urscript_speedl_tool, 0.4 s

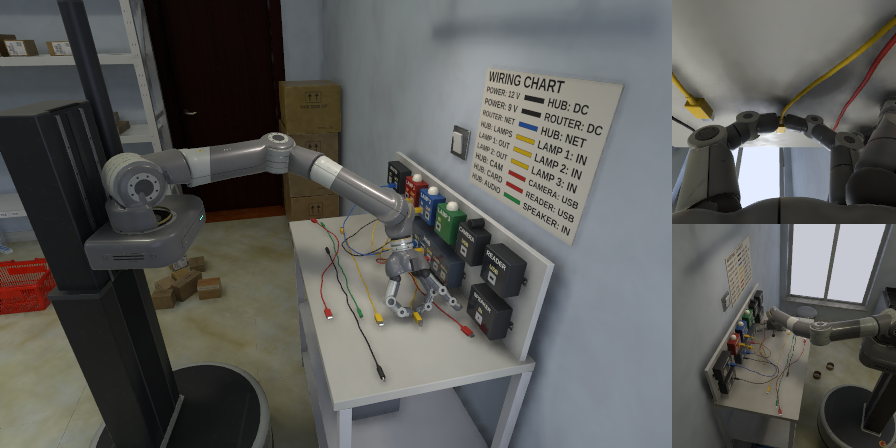R 208 658 771, 19 87 -46, 96 -5 28, 5, tips 0 -18 158, 30 122 159, 0 10 160, -30 108 170. Camera 671, 0 45 89, 100 1 0

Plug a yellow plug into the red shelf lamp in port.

speedl(in_tool([-0.047, 0.004, -0.081, 0.00, 0.00, 0.00]), a=5)
rq_move(255)
set_thumb([0.000, -0.020, 0.012])
set_index([0.000, -0.022, 0.016])
set_middle([0.000, 0.027, 0.022])
set_ring([0.000, -0.007, 0.003])
